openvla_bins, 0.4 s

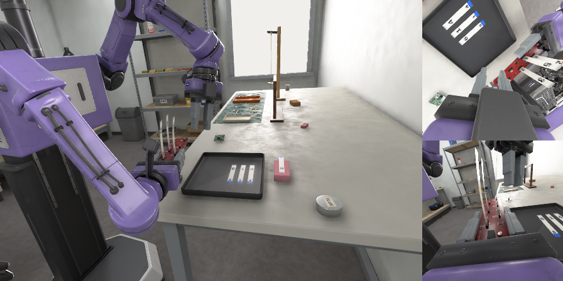R -104 40 585, 13 -38 92, 99 -4 -15, 49. L -29 -43 641, -8 99 13, -87 -1 -49, 28. Camera 330, -9 -93 -37

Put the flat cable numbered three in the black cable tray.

128 128 128 128 128 128 106 92 104 110 155 207 128 76
